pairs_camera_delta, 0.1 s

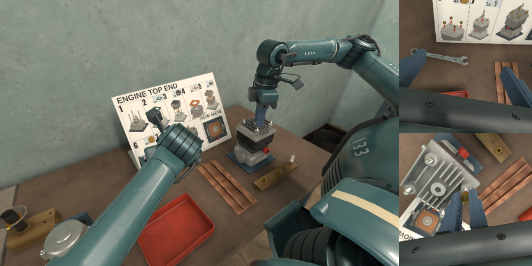R 193 -38 602, 2 81 58, -2 58 -81, 12. L -86 63 502, -25 20 95, 92 -25 30, 110. Base. Camera 525, -2 -81 -58

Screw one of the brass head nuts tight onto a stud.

R: position x=+0 y=+6 z=+4 grip=-4 | L: position x=+0 y=+0 z=+0 | base forward=+0 left=+0 turn_left=+0.0
